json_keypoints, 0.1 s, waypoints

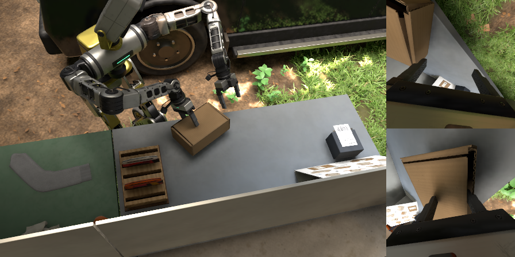R 494 57 860, 60 3 -80, -80 -2 -60, 67. L 546 282 868, 62 -14 -77, -4 98 -21, 110. Base. Camera 993 -538 2146, -32 39 -87, 72 70 5
{"right": {"points": [422.7, 53.4, 955.8, 529.0, 58.0, 885.4, 459.6, 56.2, 833.7]}, "left": {"points": [471.3, 298.7, 960.2, 543.8, 345.7, 854.6, 548.6, 218.6, 881.3]}, "base": [0.0, 0.0, 0.000]}

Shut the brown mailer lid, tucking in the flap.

{"right": {"points": [431.5, 52.4, 936.8, 536.2, 57.7, 862.4, 459.5, 55.0, 811.4]}, "left": {"points": [473.4, 299.6, 958.8, 545.6, 346.6, 852.9, 550.5, 219.5, 879.7]}}
